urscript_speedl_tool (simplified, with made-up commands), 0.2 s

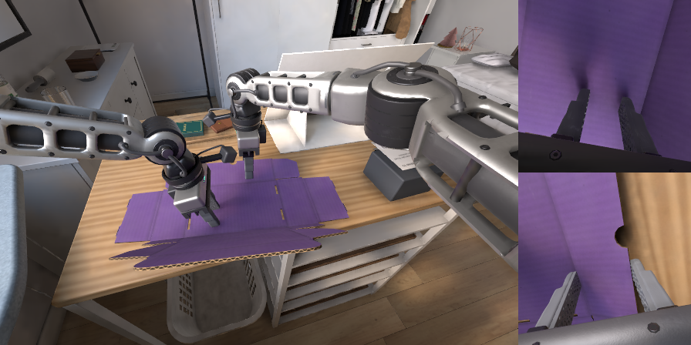R -30 393 432, 0 100 -6, -14 6 99, 57. L -100 403 288, 24 97 3, 14 0 -99, 34. Base. Head -8 44. Camera 1240, 0 69 72, 100 0 0

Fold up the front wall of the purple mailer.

right: speedl(in_tool([-0.002, -0.060, -0.086, 0.02, 0.30, -0.05]), a=5)
right: rq_move(125)
left: speedl(in_tool([0.000, 0.000, 0.000, 0.00, 0.00, 0.00]), a=5)
left: rq_move(175)
set_base([0.000, 0.000, 0.00])
set_head([0.00, 0.00])
